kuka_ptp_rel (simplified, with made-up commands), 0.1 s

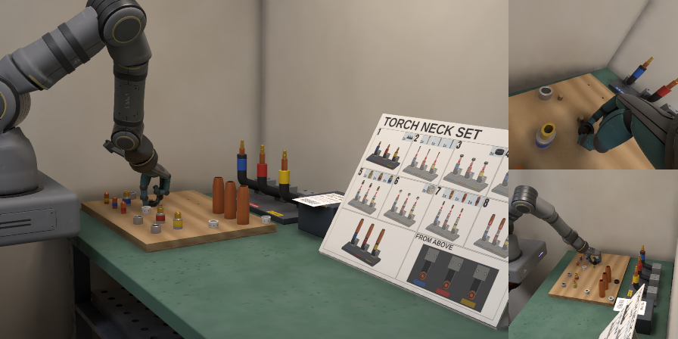R joints 26 49 49 127 36 -26 -47, 436 200 31, -6 25 -97, 97 23 0, 12, tips 13 21 105, 13 53 105, 5 37 61. Torso joints 571. Base. Camera -169 -1265 396, 51 84 -18, 86 -52 1

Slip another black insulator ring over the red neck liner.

PTP_REL {A1 0.18, A2 -1.21, A3 0.24, A4 0.27, A5 0.79, A6 0.73, A7 -0.08}
GRIP(0.0)
SET_thumb({thumb_x 0.0, thumb_y 1.4, thumb_z -0.3})
SET_index({index_x 0.1, index_y -1.1, index_z 0.3})
SET_middle({middle_x 0.0, middle_y 0.1, middle_z -1.4})
